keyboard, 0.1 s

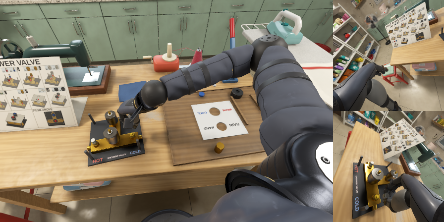R -131 483 337, 0 100 0, -89 0 46, 8, tips 16 36 124, 24 60 125, 6 58 125, -10 42 56, -22 41 51. L -524 275 -102, 0 100 0, 65 0 -76, 96, tips 15 12 123, 21 -106 124, 4 -106 125, -13 -107 122, -28 -104 102. Base. Head -30 50. Camera 589, 0 77 64, 100 0 0

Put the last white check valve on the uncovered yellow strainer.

R> a3 r1 s3 x8
